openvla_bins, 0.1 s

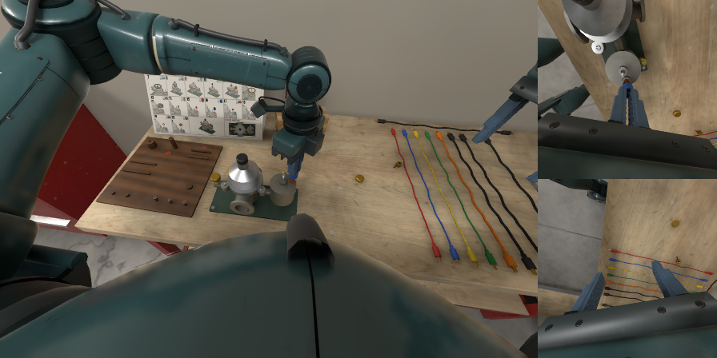R 364 -39 300, 0 61 79, -32 -75 58, 75. L 59 -25 459, 1 61 79, 63 -62 47, 6. Base. Head 8 53. Camera 1318, 0 -60 -80

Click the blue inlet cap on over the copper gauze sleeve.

128 128 128 128 128 128 174 128 131 130 130 127 129 0 128 128 128 128 128
